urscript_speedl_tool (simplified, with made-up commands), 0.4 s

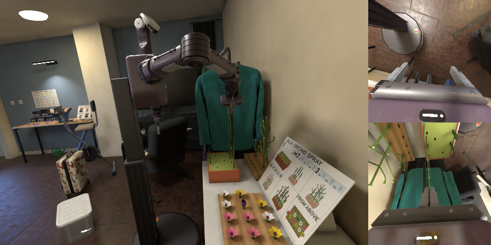R 246 215 1027, 5 79 61, -100 1 8, 1. L -256 404 1445, 0 100 0, -14 0 99, 110. Base. Camera 614, -2 24 97, 99 10 0

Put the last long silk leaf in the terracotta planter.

right: speedl(in_tool([0.016, 0.003, 0.018, 0.00, 0.00, 0.00]), a=5)
right: rq_move(255)
left: speedl(in_tool([-0.002, 0.001, 0.000, 0.00, 0.00, 0.00]), a=5)
left: rq_move(0)
set_base([0.000, 0.000, 0.000])
